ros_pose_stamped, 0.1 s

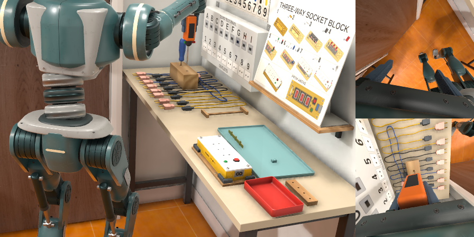R 628 -291 261, 0 1 -100, -53 85 1, 42. L 332 191 219, 0 0 -100, -49 -87 0, 110. Base. Camera -1467 -574 732, 91 13 -39, 17 -98 6
right_pose: {position: {x: 0.6276, y: -0.2909, z: 0.2609}, orientation: {x: -0.278, y: 0.961, z: 0.003, w: 0.001}}
right_gripper: {position: 0.0419}
left_pose: {position: {x: 0.3323, y: 0.1909, z: 0.2191}, orientation: {x: -0.967, y: 0.254, z: 0.000, w: 0.000}}
left_gripper: {position: 0.1100}
base: {forward: 0.0000, left: 0.0000, turn_left: 0.000}

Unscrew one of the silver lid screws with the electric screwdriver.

right_pose: {position: {x: 0.6065, y: -0.2883, z: 0.2640}, orientation: {x: -0.349, y: 0.937, z: 0.003, w: 0.000}}
right_gripper: {position: 0.0287}
left_pose: {position: {x: 0.3319, y: 0.1906, z: 0.2194}, orientation: {x: -0.967, y: 0.254, z: 0.000, w: 0.000}}
